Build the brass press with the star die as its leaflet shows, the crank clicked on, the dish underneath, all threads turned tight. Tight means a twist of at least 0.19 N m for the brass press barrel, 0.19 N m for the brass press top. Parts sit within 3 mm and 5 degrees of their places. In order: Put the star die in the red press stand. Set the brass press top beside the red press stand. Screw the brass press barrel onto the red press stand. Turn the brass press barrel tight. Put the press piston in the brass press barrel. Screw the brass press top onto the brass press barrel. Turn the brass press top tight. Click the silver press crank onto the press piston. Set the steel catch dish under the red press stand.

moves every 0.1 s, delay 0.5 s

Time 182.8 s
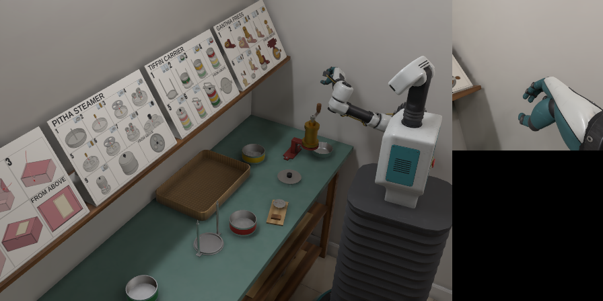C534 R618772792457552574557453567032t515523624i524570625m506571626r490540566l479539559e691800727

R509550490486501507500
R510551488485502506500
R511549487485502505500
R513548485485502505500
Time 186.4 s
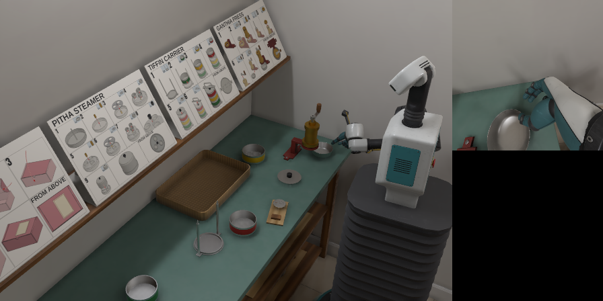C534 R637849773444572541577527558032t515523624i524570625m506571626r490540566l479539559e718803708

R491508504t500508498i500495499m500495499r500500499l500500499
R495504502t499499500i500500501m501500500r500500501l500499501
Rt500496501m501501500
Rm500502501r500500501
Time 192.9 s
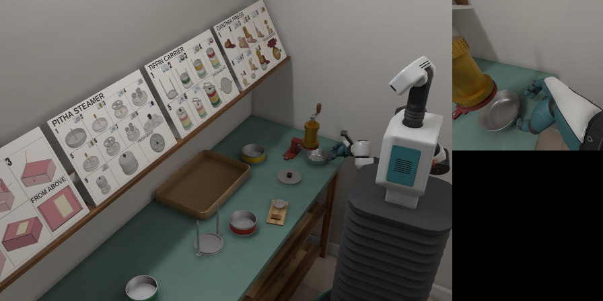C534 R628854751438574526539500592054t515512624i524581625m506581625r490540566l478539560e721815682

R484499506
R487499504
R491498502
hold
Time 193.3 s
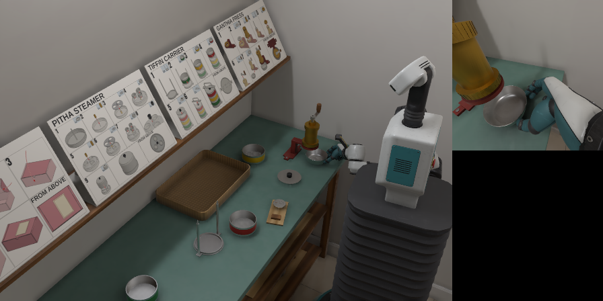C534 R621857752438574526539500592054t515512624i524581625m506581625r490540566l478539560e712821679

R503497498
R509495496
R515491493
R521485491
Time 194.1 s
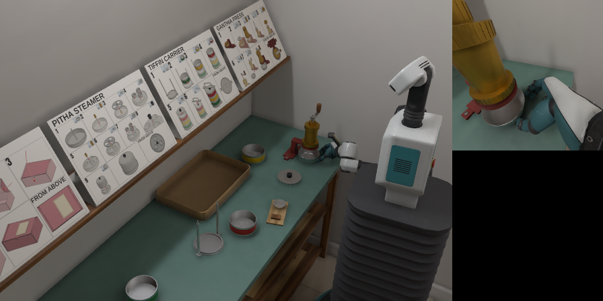C534 R616857755438574526539500592054t515512624i524581625m506581625r490540566l478539560e705824679

R507493496
R502496498
hold
hold
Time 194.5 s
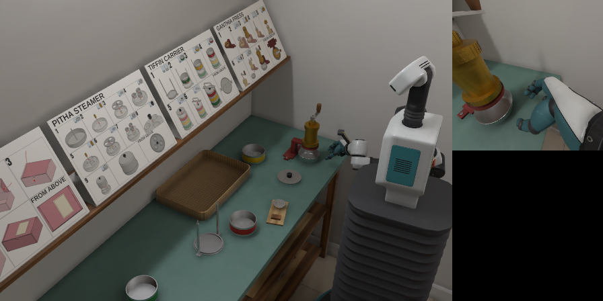C534 R626850751438574526539500592054t515512624i524581625m506581625r490540566l478539560e719816683

hold
hold
R499499499
hold
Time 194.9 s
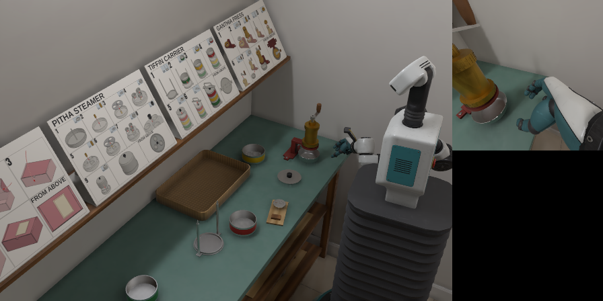C534 R630846749438574526539500592054t515512624i524581625m506581625r490540566l478539560e725810686

hold
hold
hold
hold
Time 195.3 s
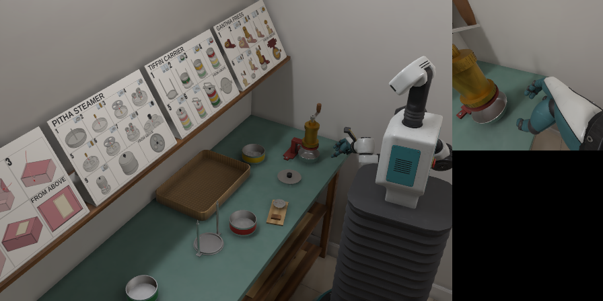C534 R630846749438574526539500592054t515512624i524581625m506581625r490540566l478539560e725810686

hold
hold
hold
hold
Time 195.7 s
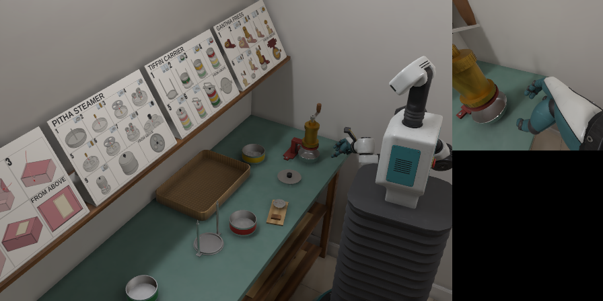C534 R630846749438574526539500592054t515512624i524581625m506581625r490540566l478539560e725810686

done
